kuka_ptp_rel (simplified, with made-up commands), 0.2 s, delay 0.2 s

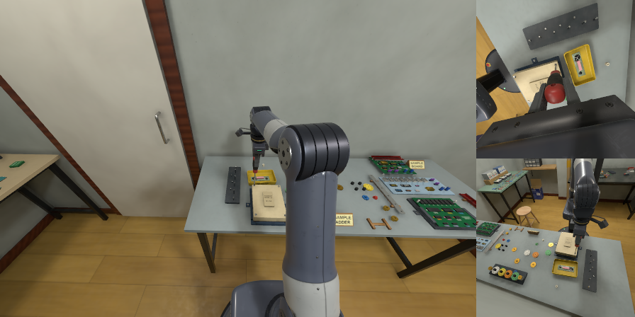R joints -9 37 62 0 80 -81, 580 79 1025, 1 0 -100, 100 -1 1, 32. Torso joints 469. Base. Camera 26 155 1505, 77 1 -64, 2 -100 0

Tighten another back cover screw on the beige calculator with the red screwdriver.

PTP_REL {A1 -0.09, A2 0.22, A3 -0.35, A4 -0.39, A5 0.26, A6 25.01}
GRIP(23.4)
